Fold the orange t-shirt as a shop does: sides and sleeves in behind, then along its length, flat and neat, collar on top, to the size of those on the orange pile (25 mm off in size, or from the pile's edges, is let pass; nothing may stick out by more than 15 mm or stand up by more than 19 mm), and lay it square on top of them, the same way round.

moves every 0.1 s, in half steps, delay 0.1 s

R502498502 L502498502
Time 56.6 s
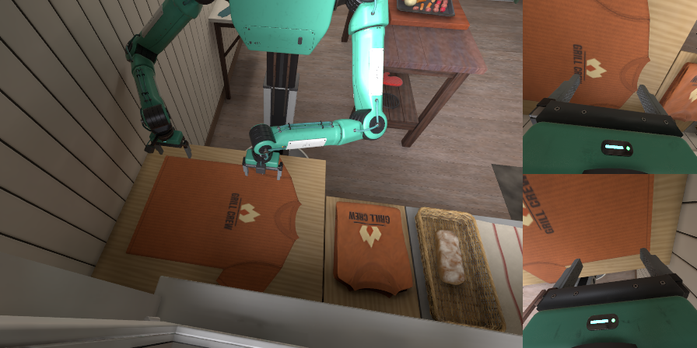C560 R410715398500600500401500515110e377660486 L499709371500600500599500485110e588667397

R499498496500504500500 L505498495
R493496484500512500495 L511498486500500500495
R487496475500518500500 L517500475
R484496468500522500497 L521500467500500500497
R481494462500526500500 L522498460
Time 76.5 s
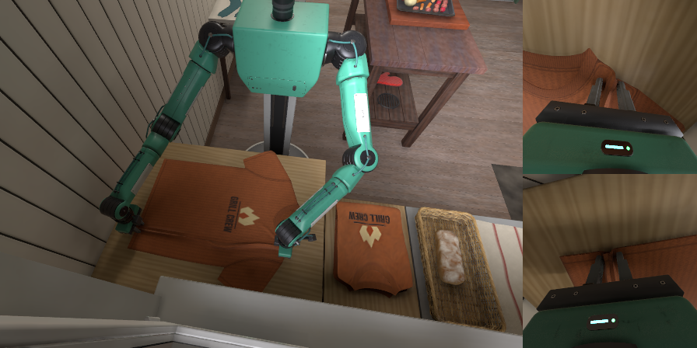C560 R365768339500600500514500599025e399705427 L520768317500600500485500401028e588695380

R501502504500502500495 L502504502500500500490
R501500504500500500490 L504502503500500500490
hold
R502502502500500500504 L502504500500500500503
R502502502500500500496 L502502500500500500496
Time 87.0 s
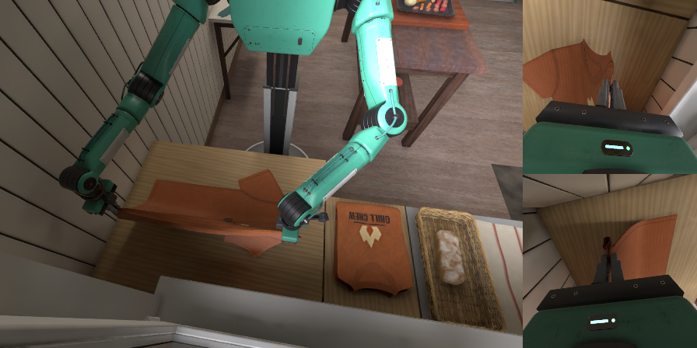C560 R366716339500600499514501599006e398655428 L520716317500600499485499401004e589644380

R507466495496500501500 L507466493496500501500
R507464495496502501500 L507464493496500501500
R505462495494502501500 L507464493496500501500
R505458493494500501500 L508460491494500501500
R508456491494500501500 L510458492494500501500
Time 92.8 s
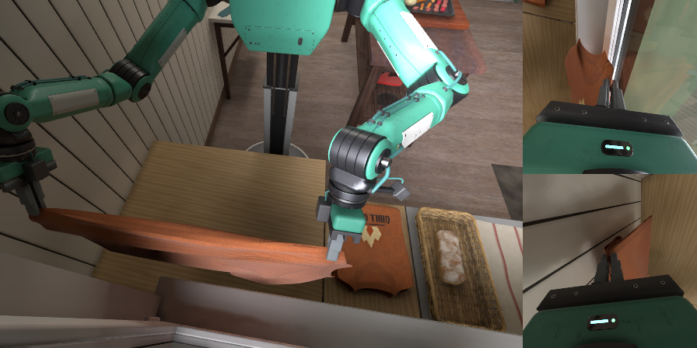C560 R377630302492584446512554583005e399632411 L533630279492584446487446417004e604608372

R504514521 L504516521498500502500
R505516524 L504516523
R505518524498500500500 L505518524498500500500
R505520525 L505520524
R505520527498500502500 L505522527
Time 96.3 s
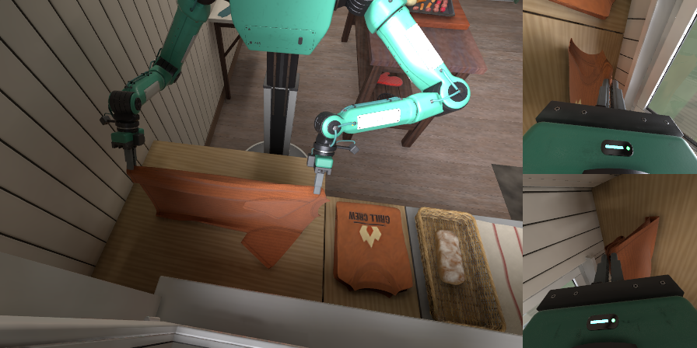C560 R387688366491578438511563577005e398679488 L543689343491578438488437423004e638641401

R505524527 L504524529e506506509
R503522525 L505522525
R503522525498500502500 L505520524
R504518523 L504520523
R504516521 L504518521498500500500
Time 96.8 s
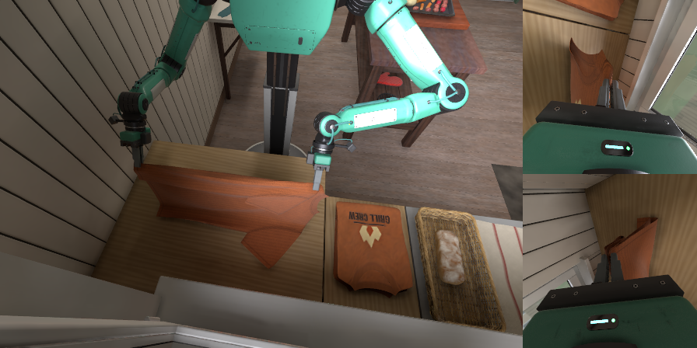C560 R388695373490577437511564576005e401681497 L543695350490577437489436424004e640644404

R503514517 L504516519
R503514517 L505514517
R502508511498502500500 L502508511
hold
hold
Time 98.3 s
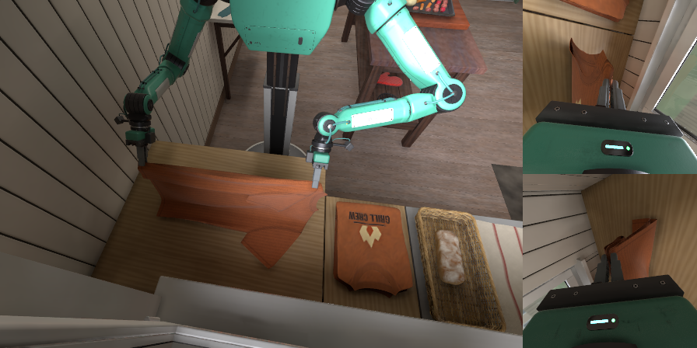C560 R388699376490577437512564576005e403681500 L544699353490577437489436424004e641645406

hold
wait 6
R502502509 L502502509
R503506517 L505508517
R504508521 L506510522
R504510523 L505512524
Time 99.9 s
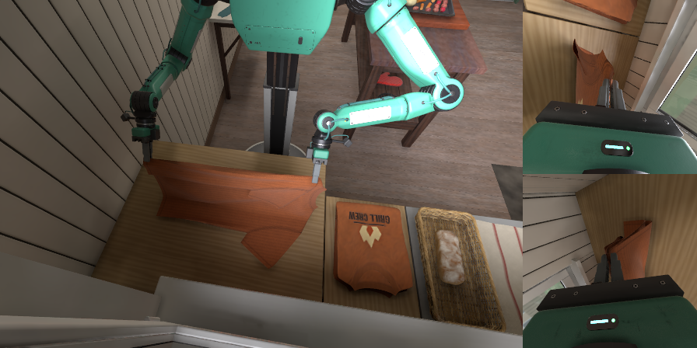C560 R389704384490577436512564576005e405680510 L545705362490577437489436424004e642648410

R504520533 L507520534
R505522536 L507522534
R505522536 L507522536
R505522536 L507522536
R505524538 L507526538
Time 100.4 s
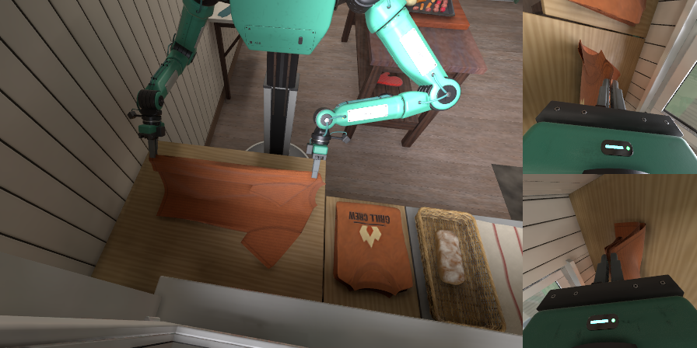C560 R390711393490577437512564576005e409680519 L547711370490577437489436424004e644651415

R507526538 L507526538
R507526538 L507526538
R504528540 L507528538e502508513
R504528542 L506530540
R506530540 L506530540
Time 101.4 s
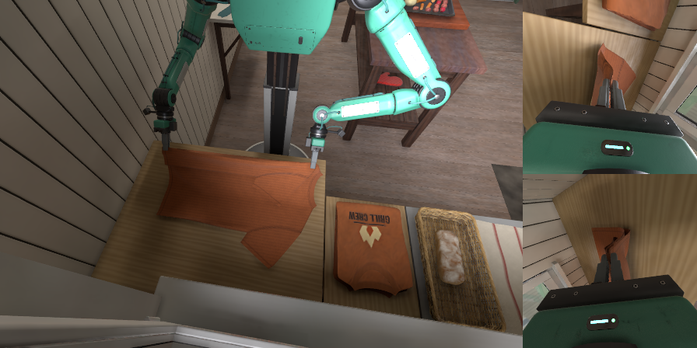C560 R394728415490577436511564576005e419673540 L550728392490577436489436424004e645659426

R506534540 L506534540
R506534540 L506534540
R505534538 L507534538
R504534533 L505534536
R504534531 L506536532e494512509
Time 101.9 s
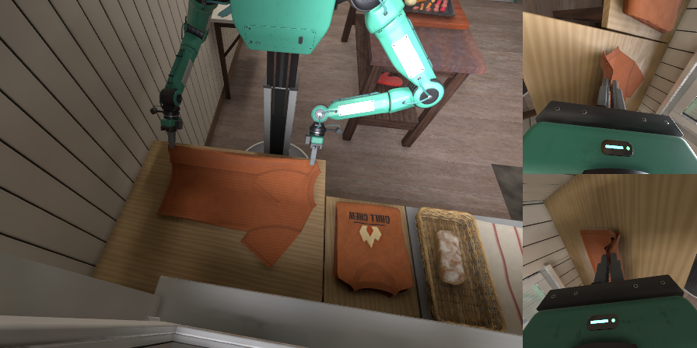C560 R395737424490577436511564576005e422671546 L552737401490576436489436424004e645662431

R505536534 L506536530e494510509
R504534529 L507534528
R505536527 L504534529
R505534527 L505534527
R503534527 L505534525
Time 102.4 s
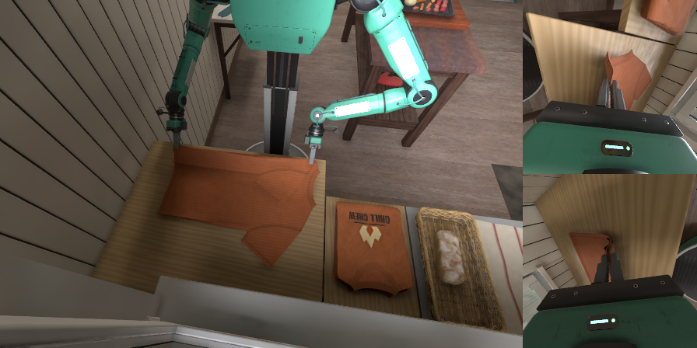C560 R397748432490577436511564576005e424668550 L553748409490576436489436424004e643666436

R502532523 L505532524
R504530521 L504530523
R504528521 L504528523
R502526521 L504528521
R502526521 L504526519
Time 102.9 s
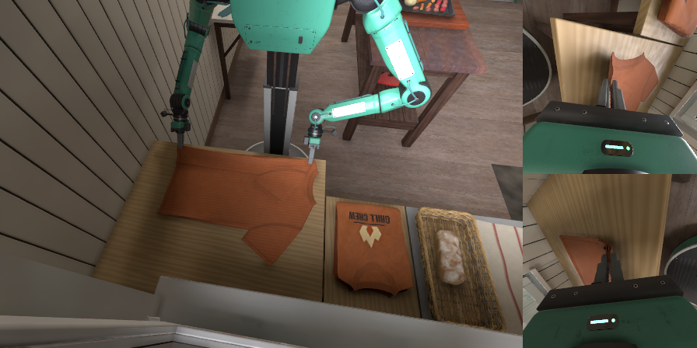C560 R397756438490577436511564576005e425668550 L554756414490576436489436424004e641669439

R502524519 L503522517
R503522517 L503520517e494508501
R503520517 L503520517
R503516515 L504518513
R502514513 L504516511
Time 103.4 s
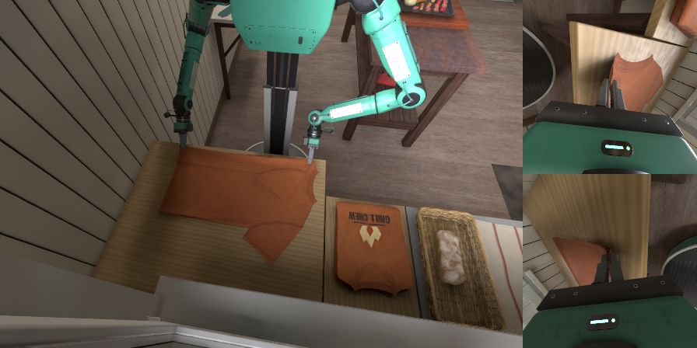C560 R398762442490577436511564576005e424667551 L554763419490576436489435424004e639672441

R500508508 L502508509
hold
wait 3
R500500500
L500500498
hold
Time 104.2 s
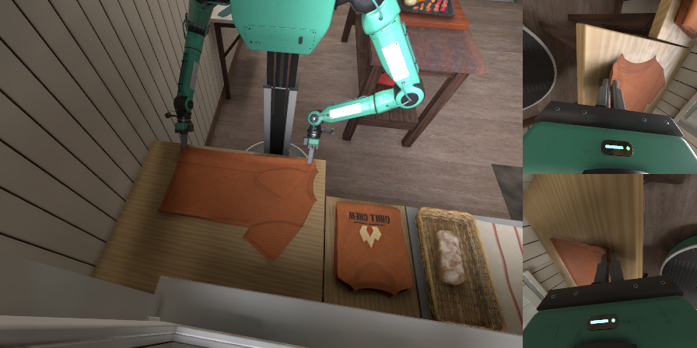C560 R398764443490577436511564576005e423667551 L555764420490576436489436424004e638672442

hold
hold
hold
R500498500500500500510 L500498502500502500510
R500498500500500500507 L500498502500502500508
hold
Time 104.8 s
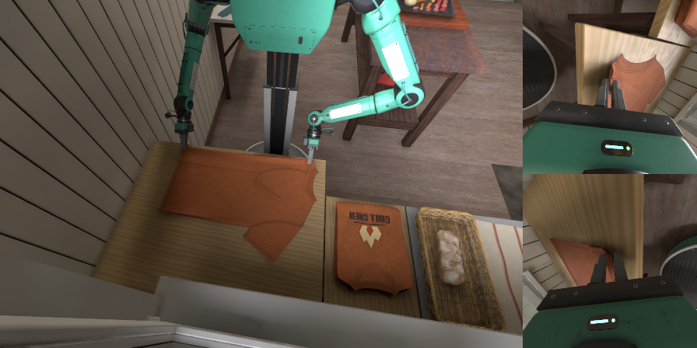C560 R398764443490577437511564576015e423667551 L554764420490576436488436424012e638672442

R502500500500500500497
R502500500500500500494 L502500500
hold
R500498502500500500506
hold
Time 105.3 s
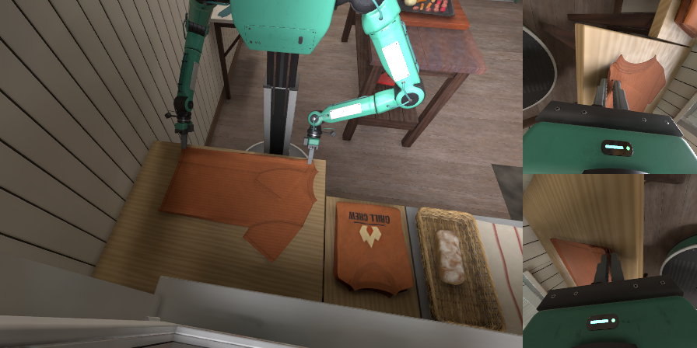C560 R398764443490577437511564576012e423667550 L555764420490576436488436424012e639672442

hold
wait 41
R502498500500500500508 L500498502500500500508
R502498502
R501498504500500500507 L501498504500500500512
R501496504 L501496504
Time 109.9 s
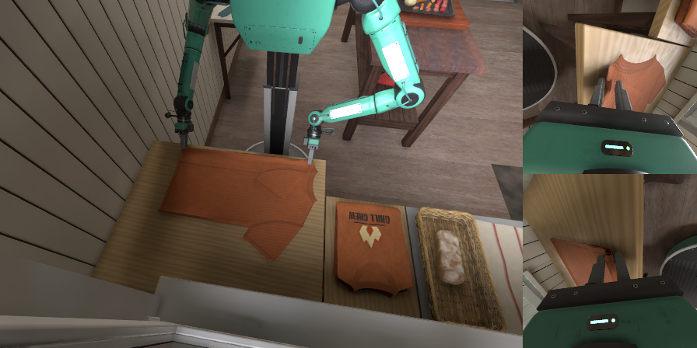C560 R398764443490577437511564576026e423667551 L555764420490577436488436424025e639672442

R501496506 L501496506
R502496511 L502498511
R503496517500500500504 L503496517500500500505
R504494521 L504494521
R503490527 L505490525
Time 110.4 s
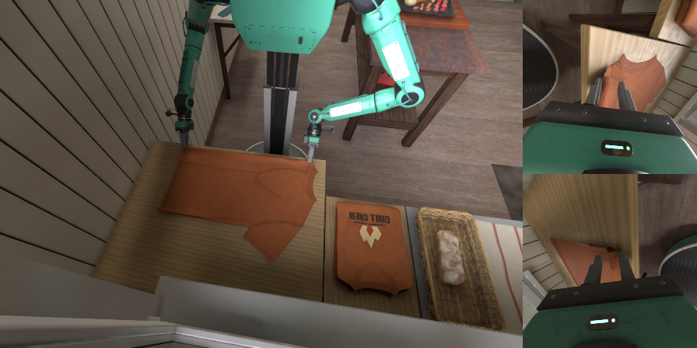C560 R399763446491577437511564576030e423665552 L555763423490577437488436424030e639672443

R504488529 L504488529
R505482527500500500506 L504482529500500500505
R505476525 L503476527
R504466521502500500506 L502466519502500498506
R502454513504500499500e505476524 L502456513506500499500e516484493
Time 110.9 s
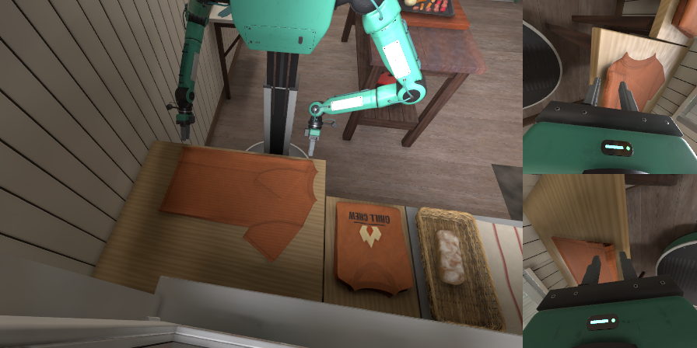C560 R400757454491577437511563577042e425658560 L556757430490577437488436424041e642671446

R500446500508500500506e507482518 L502446500508500500506e518478483
R499440485513500498500 L498440487511500498500
R497440475513500498500 L497440475513498496500
R496440469513500498500 L494442468515500499500
R495456475511500498500 L495454473510500500500
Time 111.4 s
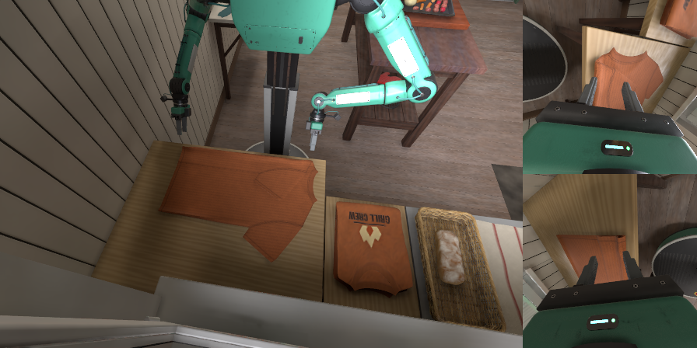C560 R399743451491583445512556582048e426656562 L556743427492583445487444418047e646666442

R496478487 L496478487504500499500
L500496498500500498503
L500498502500500500500
hold
hold
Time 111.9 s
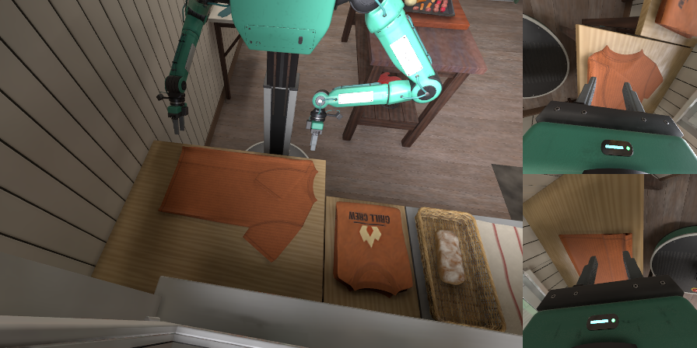C560 R399739448492585448513553584048e424657560 L555739425492585448487447416050e647663439

hold
hold
hold
R501492494502500500500 L496492491502500500500
R501482486504500501500 L491482482504500501500
R498478479504500499500 L487474475504500499500
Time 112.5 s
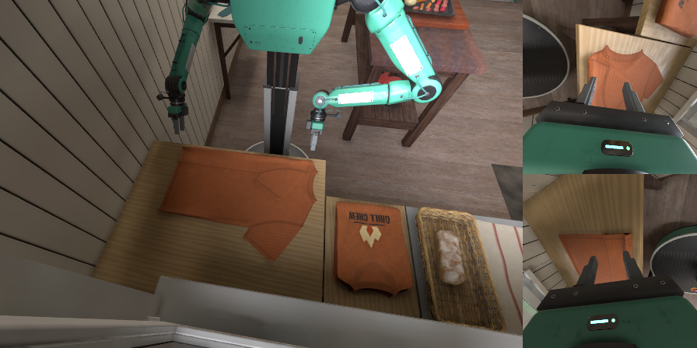C560 R399738447492585448513552584048e424658559 L555738423492585449487448416050e647663438

R496478479504500499500 L487472473506500499500
R496474477506500499500 L484470468506500499500
R497472475506500499500 L484470466507500497497e488494467
R497470473506500499500 L480466465509500498497e487494463
R498472471508500500500 L479464461508500500500e487494465
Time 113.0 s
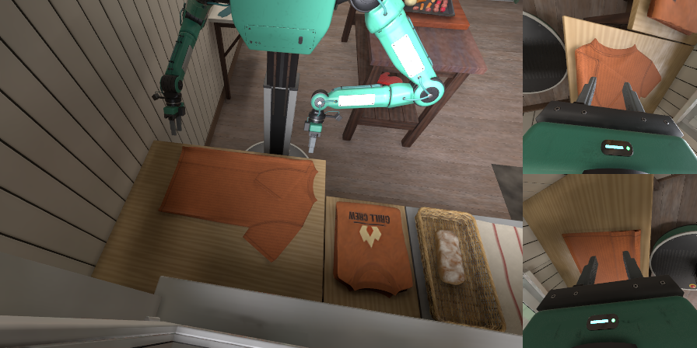C560 R398732441493588452513548587048e421661556 L551731416493588453486453413048e646662432

R496470469508500500500 L478464457508500500500e485494464
R496466467507500497500 L478464455509500498500e483492462
R496468467509500498500 L478464455511500498500e480492459
R495468462508498500497 L477462451510500500500e478490457
R496466460508500500500 L476464446510498500500
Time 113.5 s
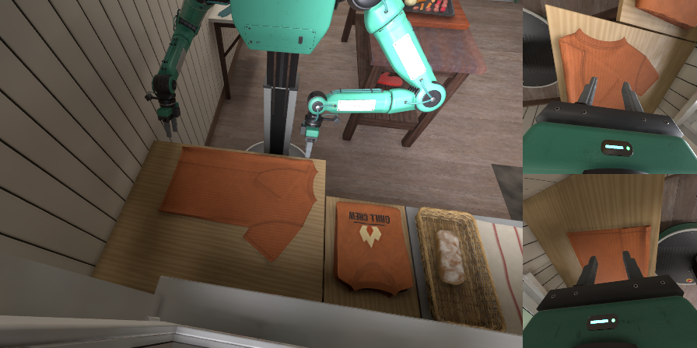C560 R397724432494591459514541590048e413665547 L545721404494592462486461409047e641660422

R496466458509500498500 L474466446511498498500
R496470456511500498500 L473470444511500498500
R496472456511500498500e456510434 L473474442511500498500
R495472454511500498500 L474476438511500498500
R495476454511500498500 L474480438510500500500
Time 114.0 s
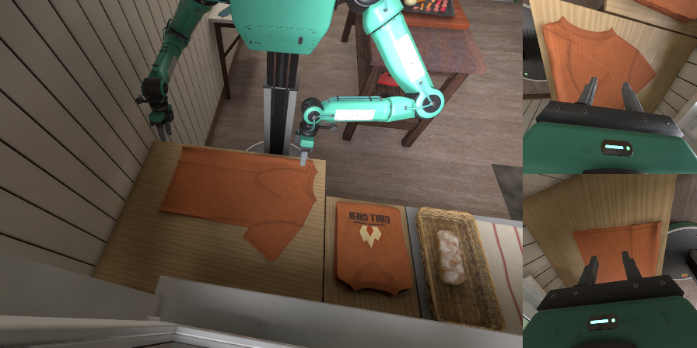C560 R395715419495595469514532594045e400670527 L537712387496596472486472405047e631657408

R495480452509498498500 L472484435508500500500
R495478452508498500500 L473484433506500499500
R496480450510500500500 L473486433506500499500
R496482450508500500500 L473486431506500499500
R494484448509500498500 L473486431506500499500
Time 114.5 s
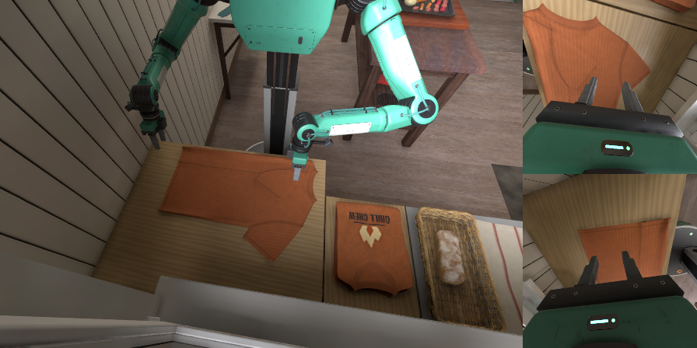C560 R393710405496597478514523596045e393672508 L529708369497598480485480403047e621655398

R494484448509500498500 L473486431506500499500
R494484448506500499500 L473488431506500499500
R496486450506500499500 L475488434506500499500
R495486452508500500500 L476488436506500499500
R496486450508500500500 L476490434506500501500
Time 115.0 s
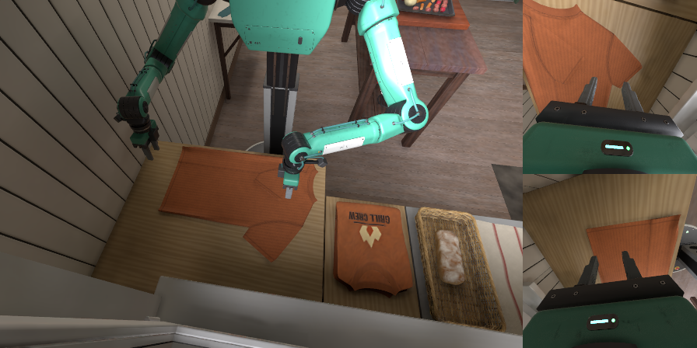C560 R391707392498599484515516598045e390673492 L521706351498599487485487402047e611652391

R496488450506500499500 L476490434504500501500
R497490453506500499500 L478492438504500499500
R497490455506500499500 L477492440504498499500
R495490456506500499500 L479494443504498499500
R496492458506500499500 L480494445504500501500
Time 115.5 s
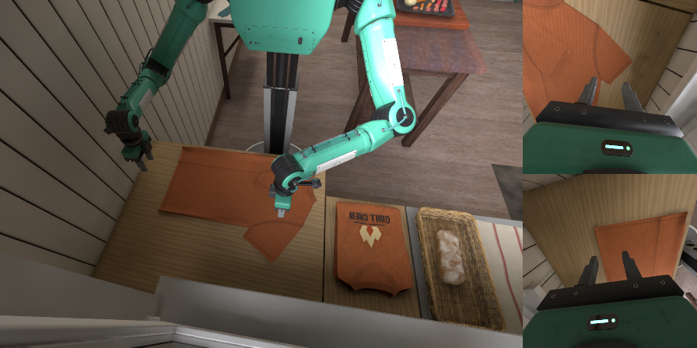C560 R389704377499600492515508599045e390672470 L514704332499600493485493401047e594647383

R498492459504500499500 L482494447504500501500
R499494463504500499500 L483494452504500501500
R496494467504500501500 L485494454502500498500
R496494469504500501500e501486455 L488496457502500498500
R498496471504500501500 L489496461502500500500e448474484
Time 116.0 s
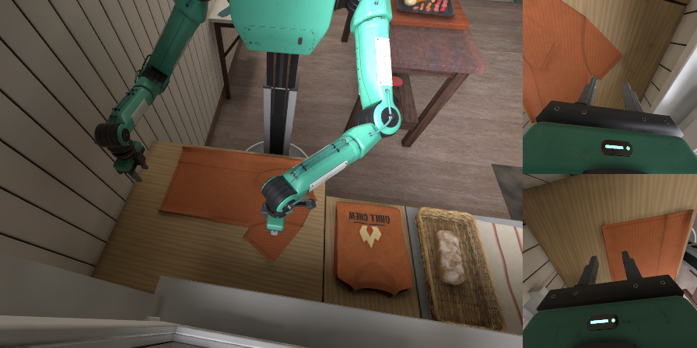C560 R388703366500600498515502599045e392669458 L508703318500600498485498401047e580642379

R499496473 L491496465502500500500
R500496478502500498500 L491496472502500500500
R500496488 L495498485
hold
hold
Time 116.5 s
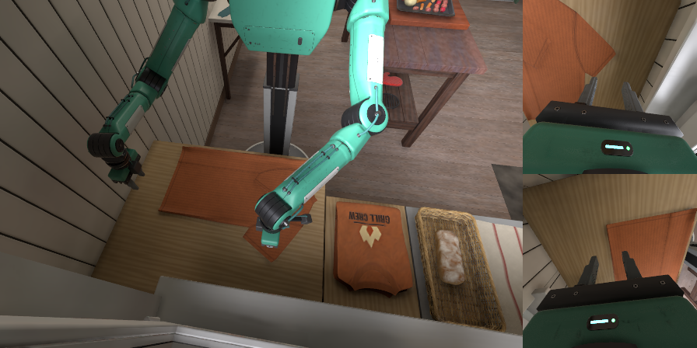C560 R387703360500600500515499599045e393667452 L505703310500600501485501401047e572638377

hold
hold
hold
hold
R504498503 L503498505
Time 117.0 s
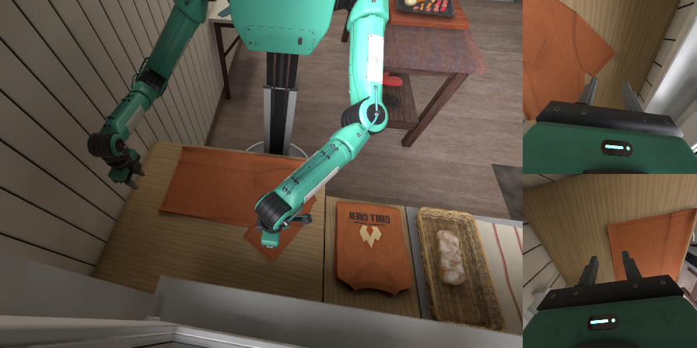C560 R387703360500600500515500599045e393667452 L505703310500600500485500401047e572638377

hold
hold
hold
hold
R502500502 L502500502
R504506503e502508492 L502506502e490506500
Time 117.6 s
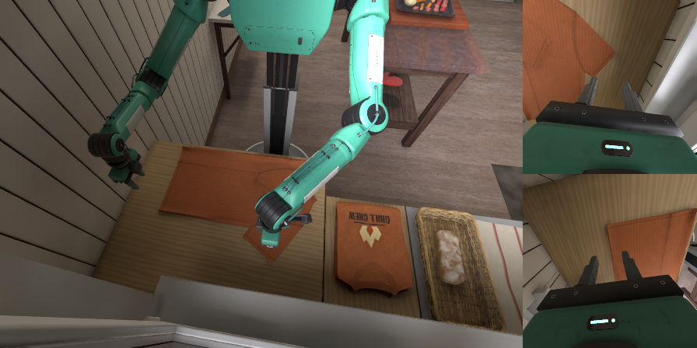C560 R387703360500600500515500599045e393667452 L505703311500600500485500401047e572638377

R504516503e502518492 L504518503e490518500
R502528500e502530492 L504528503e490530500
R502536500e502536492 L504536503e490536500
R504544503e503542495 L502546502e488540500
R504550503e505544495 L502550502e487542502
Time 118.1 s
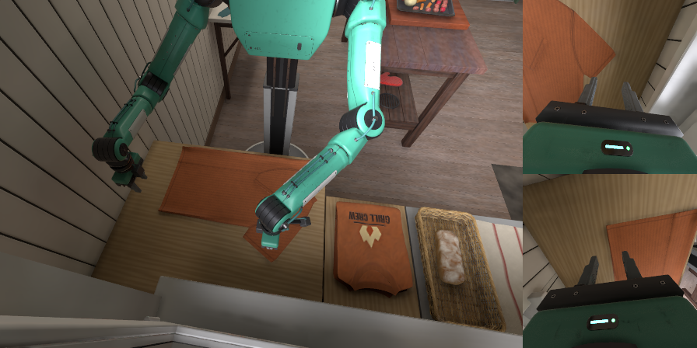C560 R387709360500600500515500599045e393673452 L505709311500600500485500401047e572645377

R502544502e503542495 L502544502e490542500
R502536502e502540492 L504538503e492540500
R502536502e502540492 L504536503e492540500
R504540503e502540492 L504538503e490540500
R504540503e501540494 L504540503e490538500
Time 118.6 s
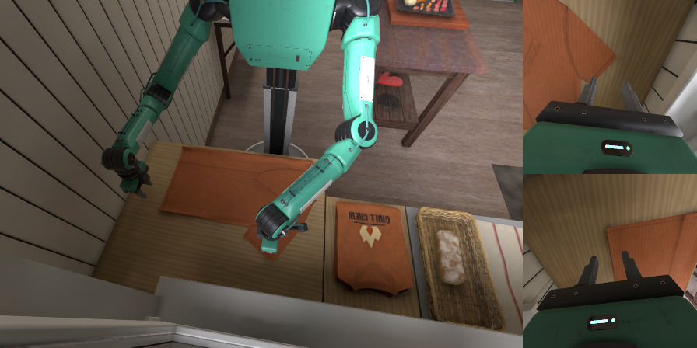C560 R387723360500600500515500599045e393687452 L505723311500600500485500401047e572659377

R502538502e502540492 L502540502e490538500
R502538500e502540492 L502538502e490538500
R502536500e502540492 L502536502e492538500
R504536503e501540494 L504538503e492540500
R502538502e503540495 L504538503e492540500
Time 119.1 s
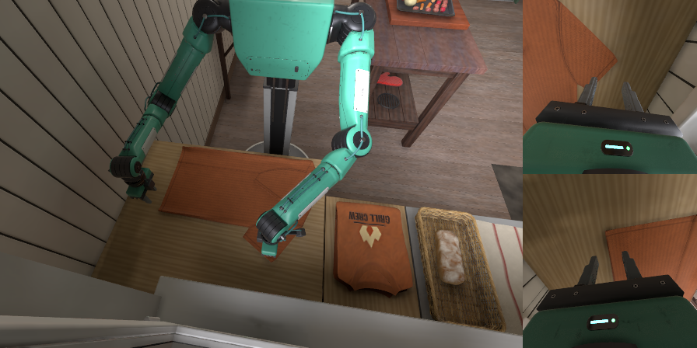C560 R387733360500600500515500599045e393696452 L505733311500600500485500401047e572668377

R502538502e503540495 L504538503e492538500
R502536502e501538494 L502536502e490536498
R504534503e501538494 L502536502e492538498
R502536500e501540494 L502538502e492540500
R502540500e504542493 L504540503e492542500
